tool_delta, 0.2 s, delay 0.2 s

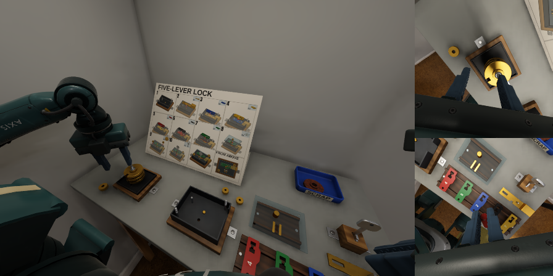R 226 225 56, -7 98 19, 92 -1 40, 12. L -267 295 298, -1 100 7, 94 -1 33, 48. Base. Head 24 34. Camera 399, 0 56 83, 100 0 0

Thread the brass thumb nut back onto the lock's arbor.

R500500500500500500488 L506464507505497418500 B500500500
